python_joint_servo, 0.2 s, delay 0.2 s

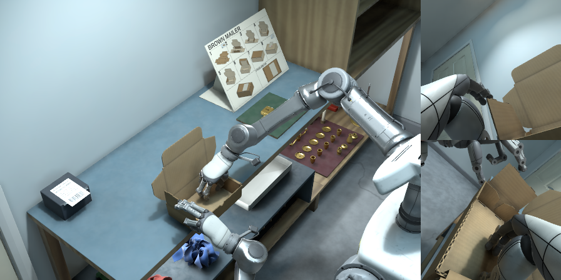R joints 98 46 -123 83 -15 19 97, 697 -64 21, 19 -2 -98, 20 98 2, 38, tips 14 25 134, 26 80 136, 6 78 135, -11 43 71. L joints 25 28 -52 106 -70 -71 102, 642 119 96, 95 5 -31, -29 -26 -92, 94, tips 10 5 134, 26 -106 135, 7 -106 136, -10 -43 71. Torso joints 621. Base. Camera -102 887 1289, 49 -59 -64, -78 -63 -2
right.servo_j([1.704, 0.795, -2.143, 1.449, -0.253, 0.328, 1.685])
right.gripper.move(0.038)
right.move_thumb(0.014, 0.025, 0.134)
right.move_index(0.026, 0.080, 0.136)
right.move_middle(0.006, 0.078, 0.135)
right.move_ring(-0.011, 0.043, 0.071)
left.servo_j([0.433, 0.480, -0.907, 1.850, -1.220, -1.247, 1.787])
left.gripper.move(0.094)
left.move_thumb(0.010, 0.005, 0.134)
left.move_index(0.026, -0.106, 0.135)
left.move_middle(0.007, -0.106, 0.136)
left.move_ring(-0.010, -0.043, 0.071)
torso.move(0.621)
base.move(0.000, 0.000, 0.000)

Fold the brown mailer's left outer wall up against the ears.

right.servo_j([1.698, 0.775, -2.163, 1.439, -0.260, 0.321, 1.689])
right.gripper.move(0.047)
right.move_thumb(0.014, 0.024, 0.134)
right.move_index(0.029, 0.095, 0.137)
left.servo_j([0.435, 0.471, -0.905, 1.845, -1.215, -1.247, 1.791])
left.gripper.move(0.091)
left.move_thumb(0.010, 0.001, 0.134)
left.move_middle(0.007, -0.107, 0.136)
torso.move(0.620)
base.move(0.000, 0.000, -0.001)
